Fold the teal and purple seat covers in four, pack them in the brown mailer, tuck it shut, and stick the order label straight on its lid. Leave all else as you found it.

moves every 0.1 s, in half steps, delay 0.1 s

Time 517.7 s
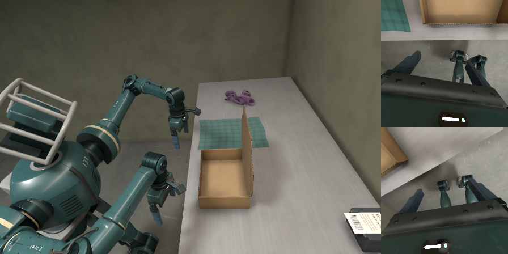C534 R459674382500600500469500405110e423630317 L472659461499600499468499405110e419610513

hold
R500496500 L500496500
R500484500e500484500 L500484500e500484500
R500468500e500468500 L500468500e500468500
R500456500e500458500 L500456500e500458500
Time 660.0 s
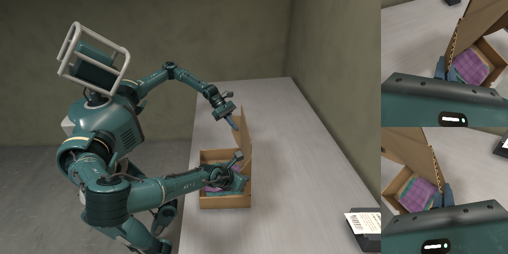C534 R532660399560564549564499423002e448593327 L538661475551564443425500433003e460613562

R498504505499532503500 L497498493500468500500
R498502505498536501500 L497498493500464500500
R499502507498542501500 L498498490500458500500
R500502509500546500500e536512525 L498500490498454501500
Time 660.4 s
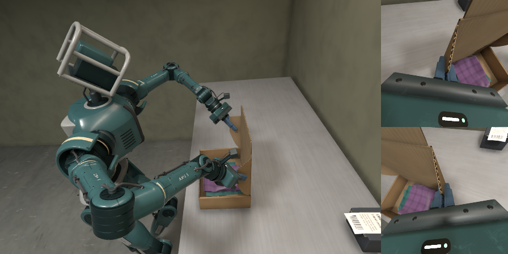C534 R531661400570564532542500409002e450599325 L537661474564565458445500417003e462615561

R500502509500548500500 L499498492498452501500
R500500509498548501500 L499498492500452500500
R501502508498548501500 L500498489500452500500
R501502508498548501500 L500498491497452499500e550502440
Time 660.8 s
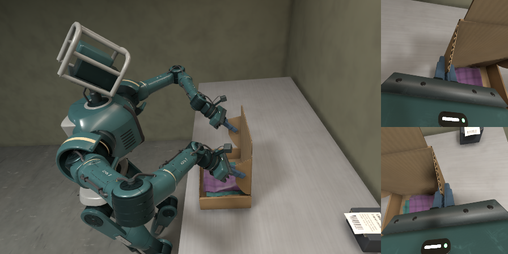C534 R531660402577564506507500400002e458601332 L536660472574565483478500403003e469617553

R501502508497546499500 L500500491497452499500e547498439
R501502508497542499500 L501500493500458500500
R502502505498534501500 L499500494500466500500
R501502502498522501500 L498500496498476501500
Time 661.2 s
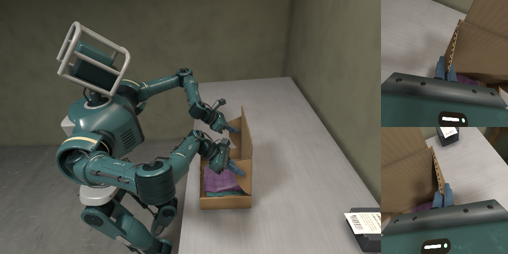C534 R531660405574564481474501403002e469601345 L536661470576564509511500401003e480617540

R500502500497510499500 L499498498
hold
hold
hold
R503502492496486502531e488492483 L500498500500498500490
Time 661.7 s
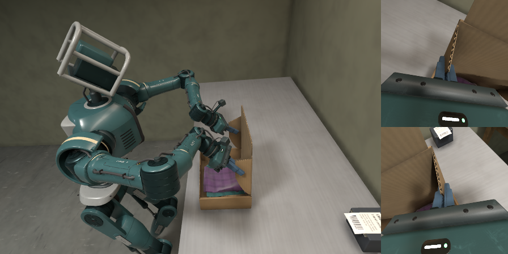C534 R531660405573564476468501405002e471602349 L536661470576564514518500402003e482618536

R505502487496470502500
R504502485497458499500 L499498498500500500500
R502500486497450499500e450498433
R501498484498446501500e444498435
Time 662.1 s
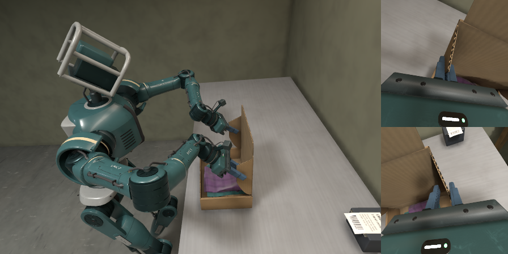C534 R532661402576564493491499400028e466601341 L536660470575564515519501402002e482618535

R499496483498446501500e437496434
R493490479498444501500
R485484476499444503500
R485478476501454502500
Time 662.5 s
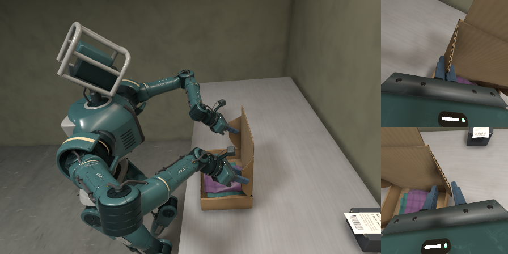C534 R531660398572565524533498406033e453600327 L536660470575565514518500402002e482618536

R486478478502464499500e454464481
R486480478500470500500e463460491
R487478475500472500500e465482485
R488480475502472499500e468516477
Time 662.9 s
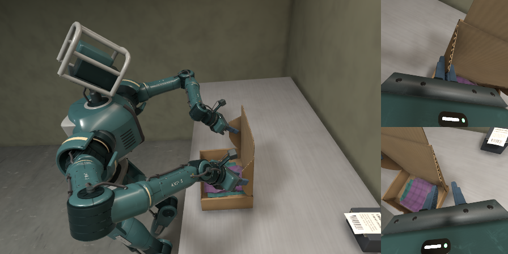C534 R527655393563565542557499418033e441594322 L536660470575564514518500402002e482618536

R490480474504472498500e467542471
R491480476504472498500e472554473
R497484479509468496500e481560478
R512496488516464493500e507564492
